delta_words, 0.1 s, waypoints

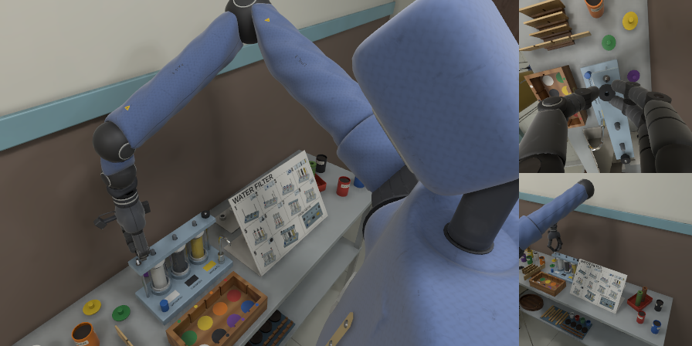R -324 731 644, 0 100 -1, -54 1 84, 18, tips 0 -21 177, 15 19 178, -15 20 178. Base. Camera 1822, 1 58 81, 100 -2 0

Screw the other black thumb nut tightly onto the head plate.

R left 5 down 3 near 3 tipaway 0 close 15t500503499i500499500m500497499 B500500500
